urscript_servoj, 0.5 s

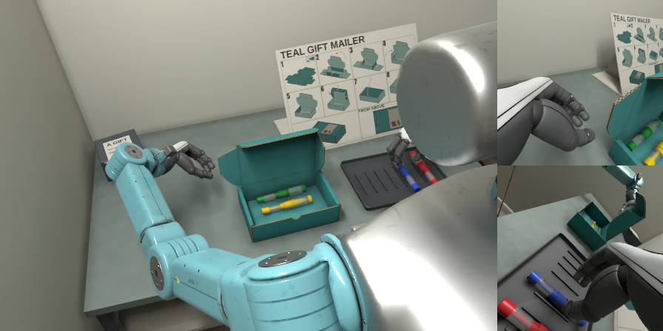R joints 62 45 -60 73 103 -71 -73, 523 -243 914, 5 4 -100, 4 100 4, 36, tips 15 21 125, 21 73 125, 4 72 125. L joints 51 24 -3 54 70 -80 -9, 606 257 964, -19 -68 -70, -97 24 2, 14, tips 15 -32 124, 21 -61 126, 4 -61 126. Torso joints 342. Base. Camera -176 325 1666, 73 -16 -67, -28 -96 -7
servoj([1.0859, 0.7880, -1.0435, 1.2784, 1.7964, -1.2339, -1.2759]) # right
rq_move(160) # right
set_thumb([0.015, 0.021, 0.125]) # right
set_index([0.021, 0.073, 0.125]) # right
set_middle([0.004, 0.072, 0.125]) # right
servoj([0.8951, 0.4111, -0.0450, 0.9383, 1.2159, -1.4021, -0.1601]) # left
rq_move(217) # left
set_thumb([0.015, -0.032, 0.124]) # left
set_index([0.021, -0.061, 0.126]) # left
set_middle([0.004, -0.061, 0.126]) # left
set_torso([0.342])
set_base([0.000, 0.000, 0.0000])

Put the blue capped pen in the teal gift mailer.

servoj([1.0629, 0.7622, -1.0860, 1.2165, 1.8100, -1.1813, -1.3386]) # right
rq_move(159) # right
servoj([0.8953, 0.4105, -0.0450, 0.9352, 1.2160, -1.4010, -0.1624]) # left
set_index([0.021, -0.062, 0.126]) # left
